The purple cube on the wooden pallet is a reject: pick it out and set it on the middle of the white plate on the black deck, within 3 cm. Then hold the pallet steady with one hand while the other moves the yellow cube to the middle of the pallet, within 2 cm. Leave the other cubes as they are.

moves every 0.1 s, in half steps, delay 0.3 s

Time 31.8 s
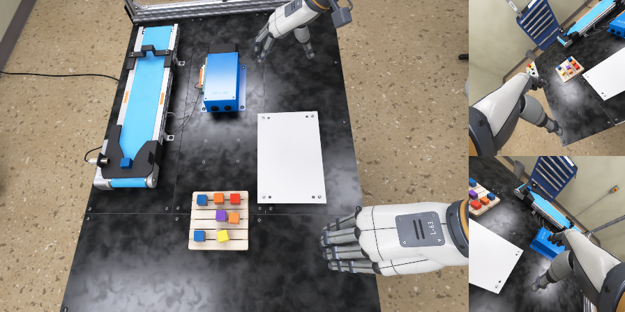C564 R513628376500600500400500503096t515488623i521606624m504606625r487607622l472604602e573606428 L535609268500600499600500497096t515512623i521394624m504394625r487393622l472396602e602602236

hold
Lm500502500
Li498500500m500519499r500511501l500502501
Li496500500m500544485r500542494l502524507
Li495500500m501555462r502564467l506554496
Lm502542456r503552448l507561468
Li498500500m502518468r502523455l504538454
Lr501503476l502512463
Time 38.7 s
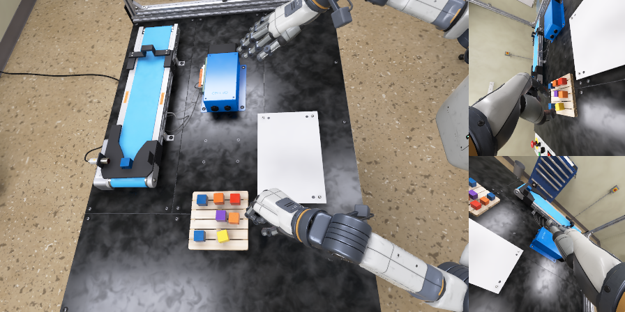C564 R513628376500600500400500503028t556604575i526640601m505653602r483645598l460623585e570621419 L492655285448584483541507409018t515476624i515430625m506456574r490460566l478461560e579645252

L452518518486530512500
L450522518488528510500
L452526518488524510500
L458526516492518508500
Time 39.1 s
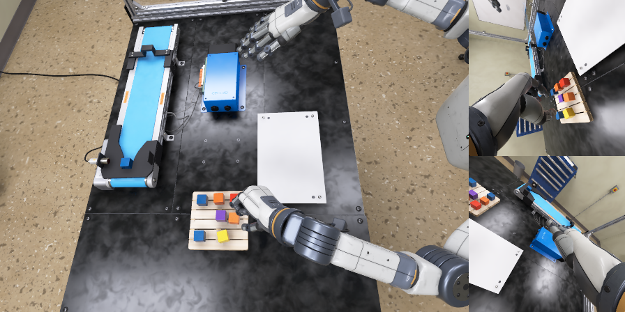C564 R513628376500600500400500503028t556604575i526640601m505653602r483645598l460623585e570621419 L481658289438577488519500402018t515476624i515430625m506456574r490460566l478461559e572645260

L466522512494510504500
L480514506
L492506502498502502500
L496502500
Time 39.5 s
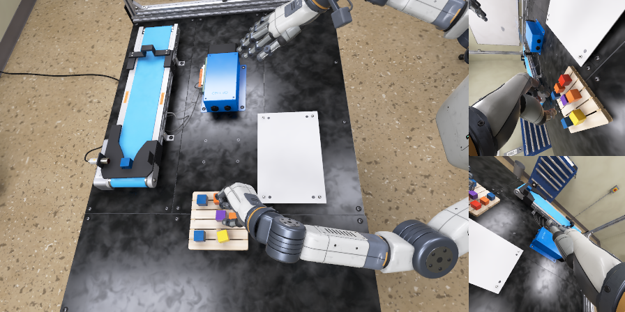C564 R513628376500600500400500503028t556604575i526640601m505653602r483645598l460623585e570621419 L472663293433574492506495400018t515476624i515430625m506456574r490460566l478461559e566642271

hold
hold
hold
L500514498
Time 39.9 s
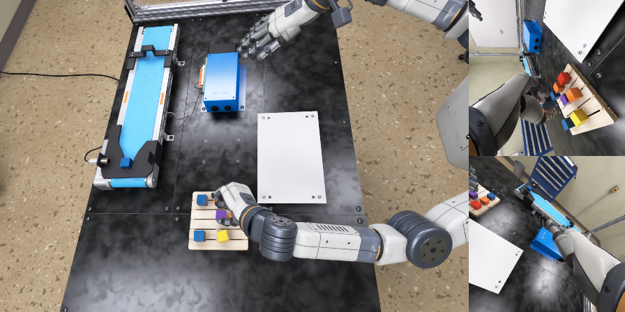C564 R513628376500600500400500503028t556604575i526640601m505653602r483645598l460623585e570621419 L471664293432573493504494400018t515476624i515430625m506456574r490460566l478461559e565641273

L498528498500502500500
L496538498
L496542498500502500500
L498540500500502500500
L498534500
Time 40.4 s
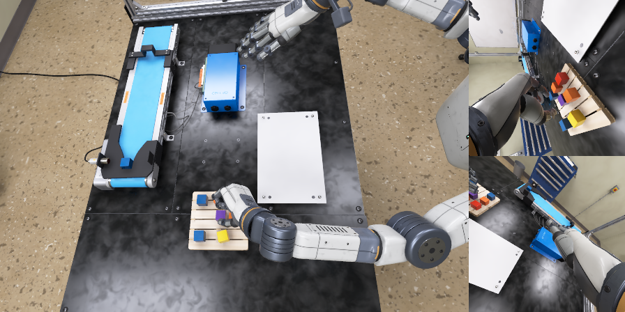C564 R513628376500600500400500503028t556604575i526640601m505653602r483645598l460623585e570621419 L470668293432573493504494400018t515476624i515430625m506456574r490460566l478461559e565643273

L500526500
L500518500
L500510500
hold
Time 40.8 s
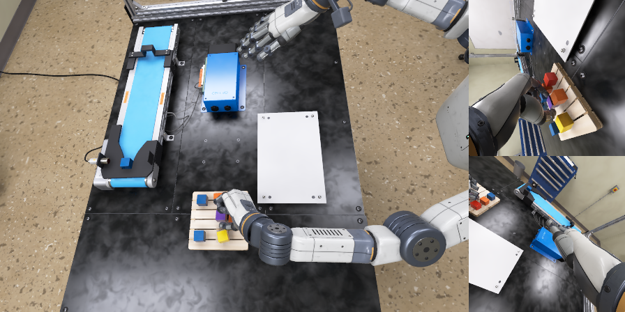C564 R513628376500600500400500503028t556604575i526640601m505653602r483645598l460623585e570621419 L470676292432573494503494400018t515476624i515430625m506456574r490460566l478461559e565647273

hold
Lt500495500i500505500
hold
L500500500t500495500i500505500
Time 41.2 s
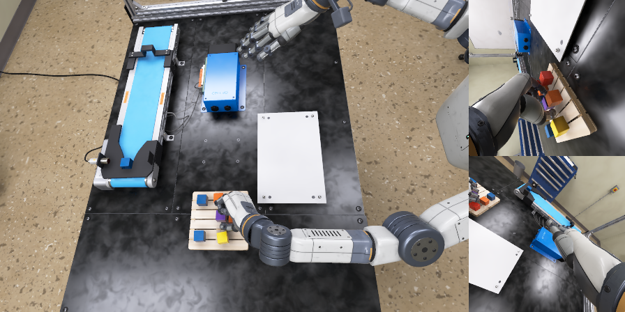C564 R513628376500600500400500503028t556604575i526640601m505653602r483645598l460623585e570621419 L470678293432573494503494400018t515476624i515430625m506456574r490460566l478461559e565647274

Lt500495500i500505500
Lt500497499i500504499
Lt501490497i502510497m500500497r500500498l501500498
Lt502484495i503516494r500500497
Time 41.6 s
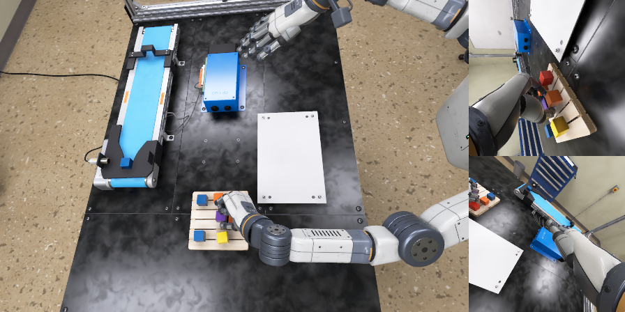C564 R513628376500600500400500503028t556604575i526640601m505653602r483645598l460623585e570621419 L470678293432573494503494400012t515472625i515434626m506456574r490460566l478461559e565647274

Lt501483495i502516495m500500497l501500497
L500494500i502516495m500500497r500500497
L500486500m500500497r500500497l501500498
L500474500m500500497r500500497l500500498
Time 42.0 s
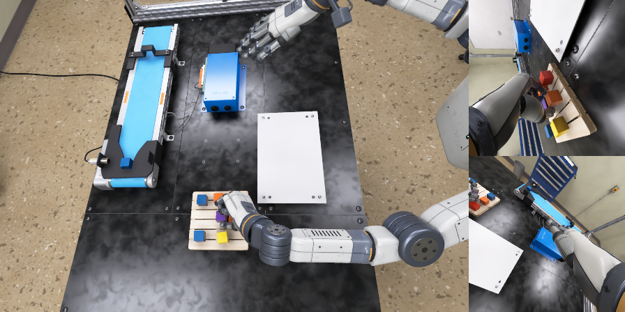C564 R513628376500600500400500503028t556604575i526640601m505653602r483645598l460623585e570621419 L470678293432573494503494400010t515471624i516436625m506456572r490460564l479461558e565647274

L500464500t502484495m500500497r500500497l500500498
L500460500
L500460500m500500497r500499497l500499498
L500472500
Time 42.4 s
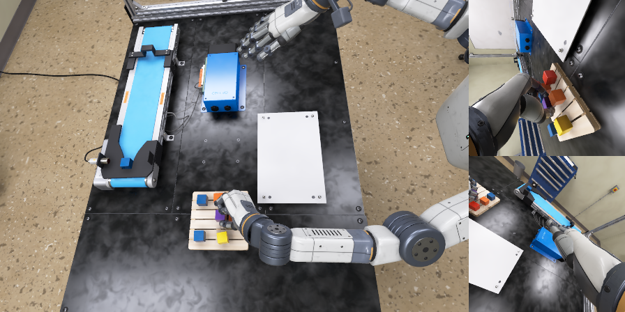C564 R513628376500600500400500503028t556604575i526640601m505653602r483645598l460623585e570621419 L470674292432573494503494400010t515471624i516436625m506456568r490460561l479461555e565645274

L500488500m500500497l500499498
hold
Lm500499498r499499499l500499499
hold
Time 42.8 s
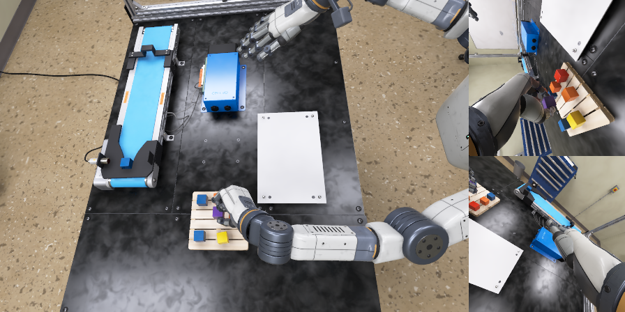C564 R513628376500600500400500503028t556604575i526640601m505653602r483645598l460623585e570621419 L470667293432573494503494400010t515470624i516435625m507456565r490459558l479460553e564641274

L508496508
L524488522r500499499l500499499e518518464
L540484536
L554486548
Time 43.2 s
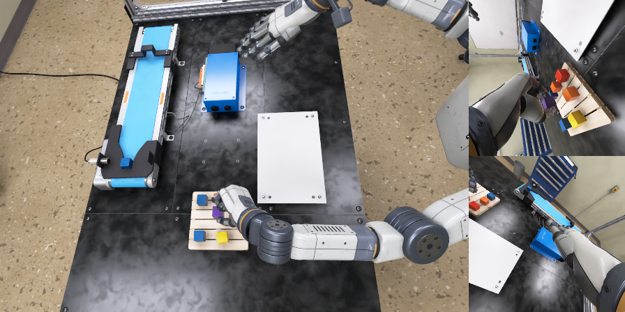C564 R513629376500600500400500503028t556604575i526640601m505653602r483645598l460623585e570621419 L470666293432573494503494400010t515470624i516435625m507455563r490459557l478459551e565642273

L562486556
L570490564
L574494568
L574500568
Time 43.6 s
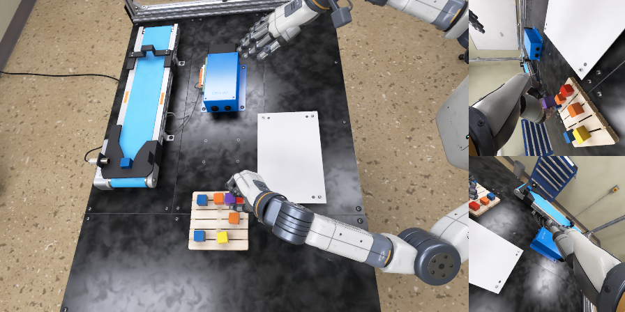C564 R513629376500600500400500503028t556604575i526640601m505653602r483645598l460623585e570621419 L481663303432573493503494400010t515470624i516435625m507455563r490458556l478458551e570647263

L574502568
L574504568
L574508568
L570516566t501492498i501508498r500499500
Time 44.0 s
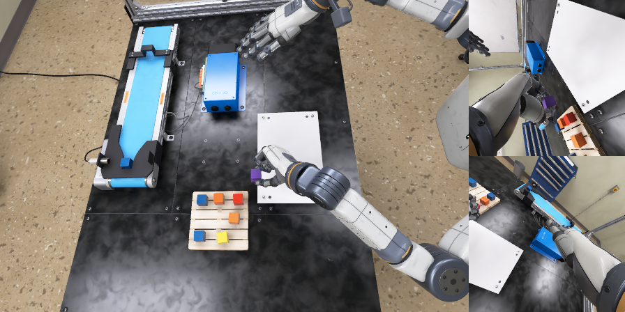C564 R513628376500600500400500503028t556604575i526640601m505653602r483645598l460623585e570621419 L498662318432573493503494400010t515470624i516435625m507455563r490458556l478458551e575651258

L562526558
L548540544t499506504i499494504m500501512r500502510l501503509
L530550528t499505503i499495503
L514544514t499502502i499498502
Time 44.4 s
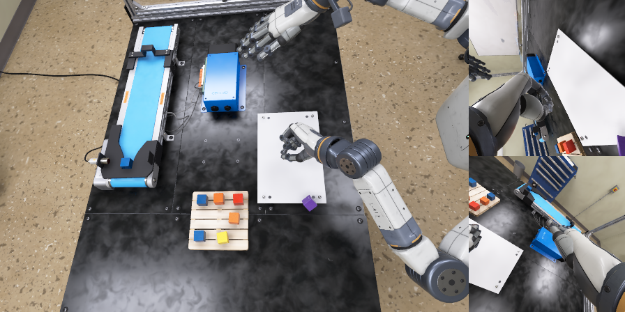C564 R513628376500600500400500503028t556604575i526640601m505653602r483645598l460623585e570621419 L513666332432573493503494400000t516459621i517448622m507455563r490457556l478458551e575654259

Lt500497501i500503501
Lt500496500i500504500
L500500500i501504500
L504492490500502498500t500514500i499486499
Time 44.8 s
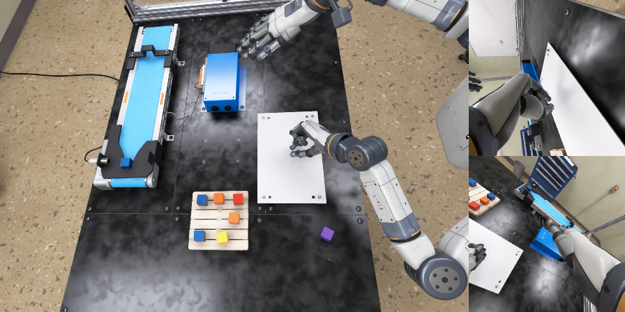C564 R513628376500600500400500503028t556604575i526640601m505653602r483645598l460623585e570621419 L517674336432573494503494400000t515462624i516444626m507456575r490460566l479461559e576658259

L508480474500506496500t500521500i499478499
L512470456498512494500
L516468442496516490500i499489500
L520468426496518488500t500504500
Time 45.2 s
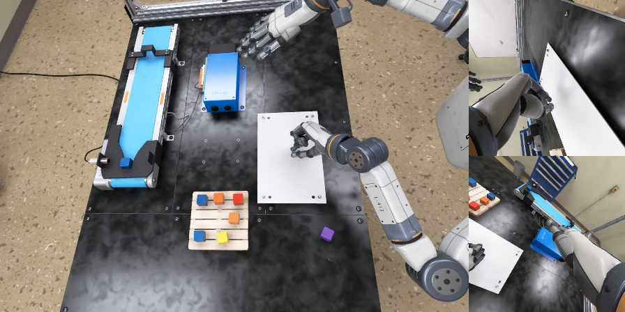C564 R513629376500600500400500503028t556604575i526640601m505653602r483645598l460623585e570621419 L518672333433574495501494400010t515471625i516436626m507456575r490460566l479461560e578657257

L524474414496522486500
L526480408496526484500
L528488404496528482500
L528494402496528482500
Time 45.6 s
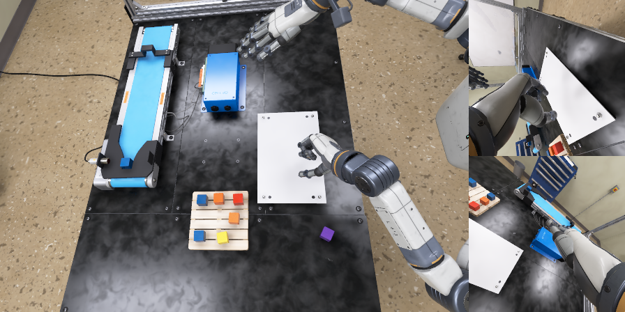C564 R513628376500600500400500503028t556604575i526640601m505653602r483645598l460623585e570621419 L523666318439579502486491401026t515481624i515425626m507456575r490460566l479461560e585651248

L528498404496526482500
L526502412494522484500
L524508420494518488500
L518514434496514492500
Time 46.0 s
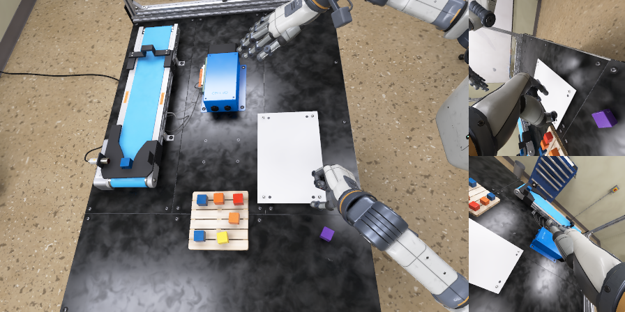C564 R513628376500600500400500503028t556604575i526640601m505653602r483645598l460623585e570621419 L529664297451586511465492406026t515482625i515425626m507456575r490460566l479461560e592648242

L514516450498508494500
L510512468
L504506486
L500504496
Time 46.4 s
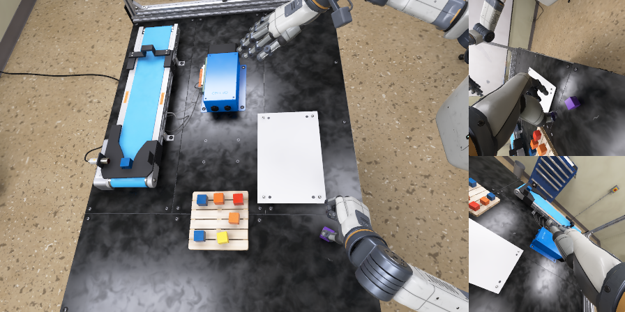C564 R513629376500600500400500503028t556604575i526640601m505653602r483645598l460623585e570621419 L534666283457589514455493411026t515482625i515425626m507456575r490460566l479461560e597647239

hold
hold
L500502500
L500514498502502498500
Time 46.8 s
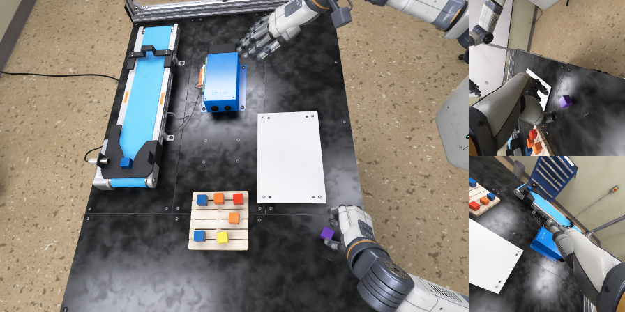C564 R513628376500600500400500503028t556604575i526640601m505653602r483645598l460623585e570621419 L534667281458590514455493411026t515482625i515425626m507456575r490460566l479461560e598647239

L498528496
L498538496504502498500
L498542496504502498500
L498540496502502498500
L498536498
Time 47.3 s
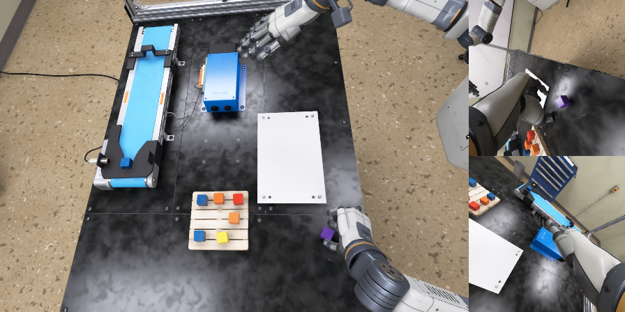C564 R513628376500600500400500503028t556604575i526640601m505653602r483645598l460623585e570621419 L534671281459590516454494411026t515482625i515425626m507456575r490460566l479461560e598648239

L500526500e508498496
L500520500
L500508500
L500504500
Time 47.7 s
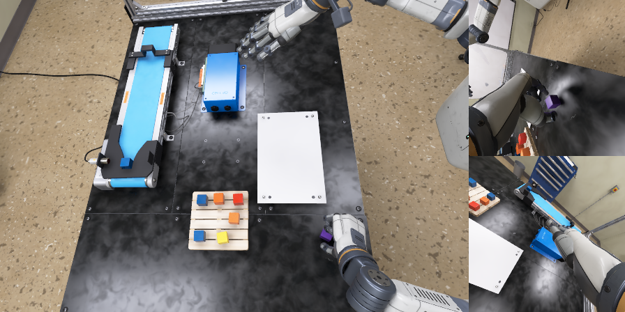C564 R513629376500600500400500503028t556604575i526640601m505653602r483645598l460623585e570621419 L534680280460590518453496412026t515482625i515425626m507456575r490460566l479461560e600650238

hold
Lt500493500i500506500
hold
Li500506500
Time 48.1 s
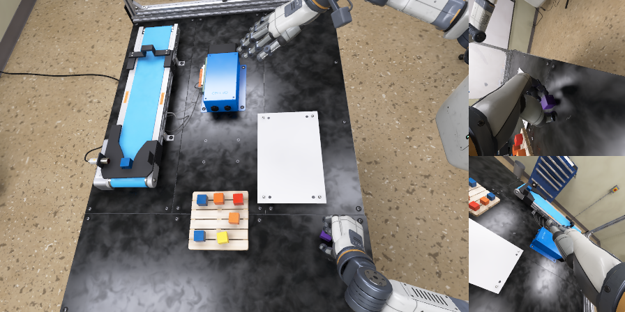C564 R513628376500600500400500503028t556604575i526640601m505653602r483645598l460623585e570621419 L534681280460590517453496412026t515482625i515425626m507456575r490460566l479461560e600650238

Lt500495500i500506500
Lt500495500i500506500
Li500507500
hold
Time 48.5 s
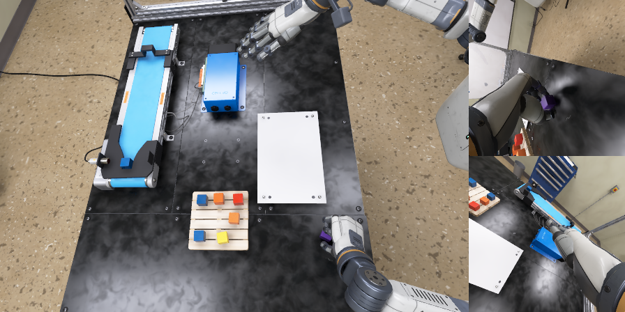C564 R513628376500600500400500503028t556604575i526640601m505653602r483645598l460623585e570621419 L534681280460590517453496412016t515475625i515432626m507456575r490460566l479461560e600650238

Lt500494498i501508498m500500499l500500499
Lt501487496i502513495m500500497r500500497l500500497
Lt501481494i503517493l501500497
L500498500i503516494m500500497r500500497
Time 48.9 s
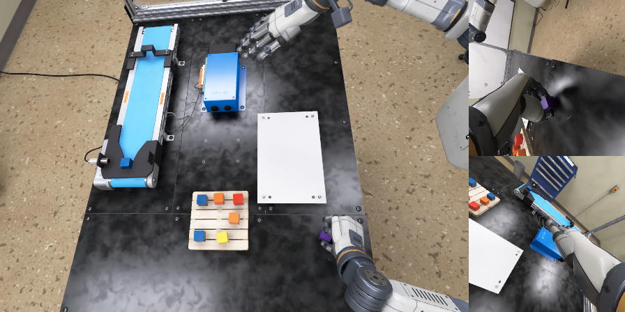C564 R513628376500600500400500503028t556604575i526640601m505653602r483645598l460623585e570621419 L534681280460590518453496412012t515473625i515436626m507456575r490460566l479461559e600650238

L500490500m500500497r500500497l501499498
L500480500t502482495m500500497l501499498
L500470500i502517495m500500497r500500497l500500498
L500462500m500500497r500500497l500500498
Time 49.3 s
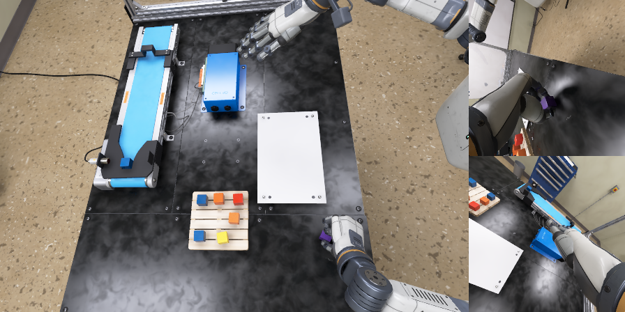C564 R513629376500600500400500503028t556604575i526640601m505653602r483645598l460623585e570621419 L534680280460590517453496412010t515471624i516437625m507456571r490460562l479461556e600650238

L500460500
L500464500m500500497r500499497l500499498
L500478500
Lm500500497l500499498
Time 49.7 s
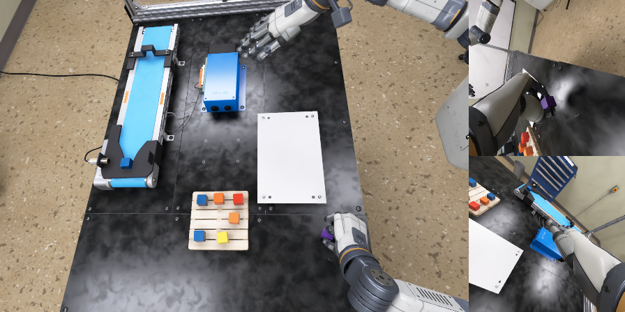C564 R513628376500600500400500503028t556604575i526640601m505653602r483645598l460623585e570621419 L534673280460590518453496412010t515471624i515436626m507456567r490460559l479460553e598648239

hold
Lm500499498r500499499l500499499
L500500504
L494492524500496500500
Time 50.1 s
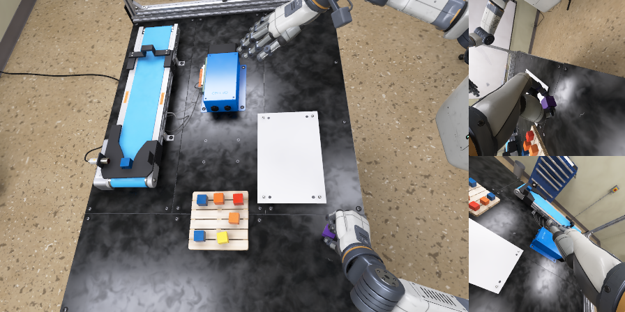C564 R513628376500600500400500503028t556604575i526640601m505653602r483645598l460623585e570621419 L534670280460590517453496412010t515471624i515436626m507456564r490459557l478459551e597647239

L486484546500490500500r499498499
L478480568500484500500
L474482580500480500500
L472484592502478500500
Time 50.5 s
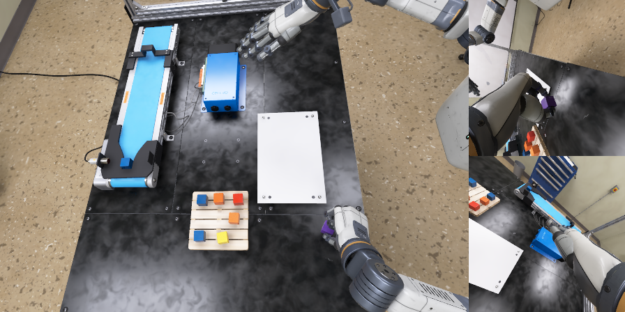C564 R513628376500600500400500503028t556604575i526640601m505653602r483645598l460623585e570621419 L532668285460590516456496410011t515471624i515436626m507455563r490458556l478458551e595648240

L468488600502476500500
L468492602500476500500
L468496602500476500500e448494546
L468500602500474502500
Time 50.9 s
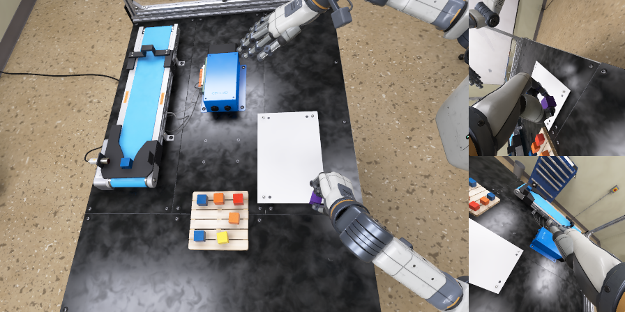C564 R513628376500600500400500503028t556604575i526640601m505653602r483645598l460623585e570621419 L526665304458590509471496404011t515471624i515436626m507455563r490457556l478458551e585649247

L468506600502476502500
L474524584502480502500
L480542564500484500500
L488552536500490500500
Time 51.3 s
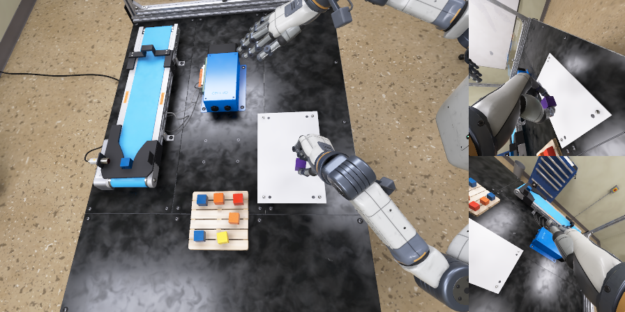C564 R513628376500600500400500503028t556604575i526640601m505653602r483645598l460623585e570621419 L519665326457590501489496401011t515471624i515436626m507455563r490457556l478458551e574648258

L494552516
L498542504
L500528500t501487496i502513496
L500516498t501496499i501505499
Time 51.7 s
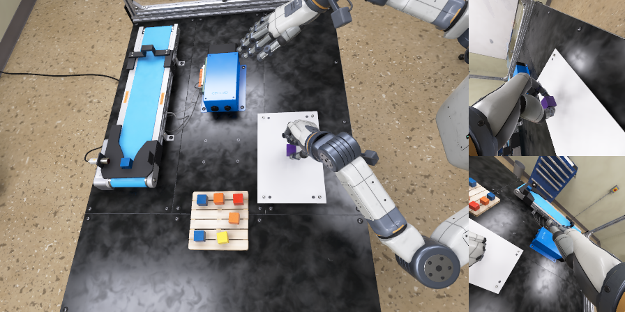C564 R513629376500600500400500503028t556604575i526640601m505653602r483645598l460623585e570621419 L516675335457590498498496400011t515471624i515436626m507455563r490457556l478458551e571652264

Lt500501500i500499500
Lt500503500i500497500
Lt500505500i500495500
Lt500507500i500492500m500502503r500502504l500502504
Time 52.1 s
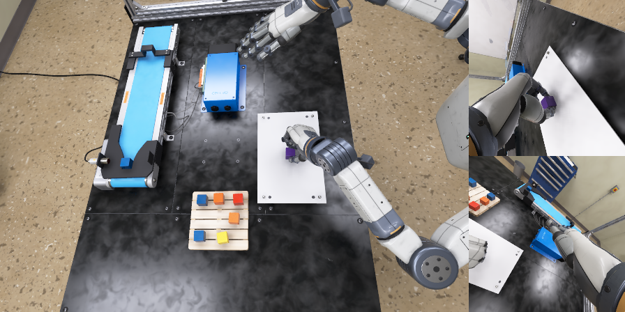C564 R513628376500600500400500503028t556604575i526640601m505653602r483645598l460623585e570621419 L516679336456590498497496400012t515472624i515435626m507455563r490457556l478458551e572654264

Lt500504500i500492500m500501506r500501503l500501503
Li500493499r500502507l501502506
Lm499500506r500501504l501500503
Lm499500506r500500504l500500503
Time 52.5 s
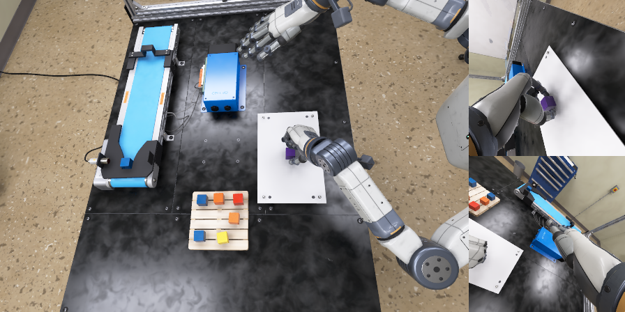C564 R513628376500600500400500503028t556604575i526640601m505653602r483645598l460623585e570621419 L516679335457590498497496400021t515478624i515428626m507456566r490458559l478460554e572654264

Li500502500r500500502l500500502
Li500503501r500500502
Lm500500501r500500502
R500502498 L500496500t500498500i500504500r500501502l501501501
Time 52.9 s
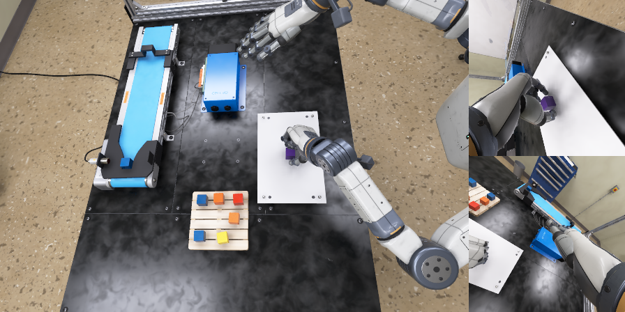C564 R513628376500600500400500503028t556604575i526640601m505653602r483645598l460623585e570621419 L516679335457590498497496400023t515479624i515425625m506456573r490459563l478460557e572654264

R502512484500496500500e502502502 L500478500t500495499
R504526468500490502500e500504502 L498458498t501489498i501509498m500500498r500500498l501500499
R508536456500486502500e498512502 L488442486500498502500t501484497i502514497m500500497r500500497l501500497
R510546448498484502500 L476438472500496506500t500500501i500502500m500500501r500500501l500500501
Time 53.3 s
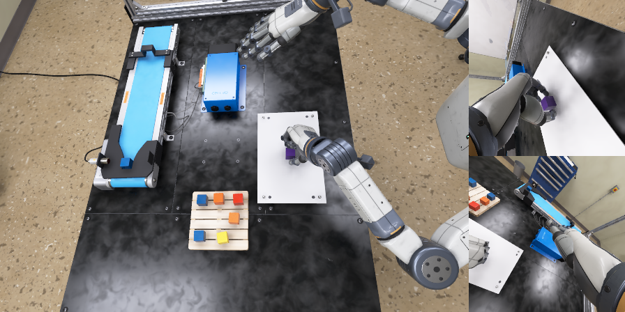C564 R513630374500600500400500501028t556604575i526640601m505653602r483645598l460623585e570621419 L516677335457590498497496400019t515477624i515428625m506456574r490460566l479461559e572654264

R510554436498482504500 L460448452500492508500t499508502i499494502m500500502r500500502l500500502
R510558430498480504500 L448464434500490510500r500500502l500500502
R510560426498478504500 L440478426500488514500
R512562426500476504500 L436486422500488514500
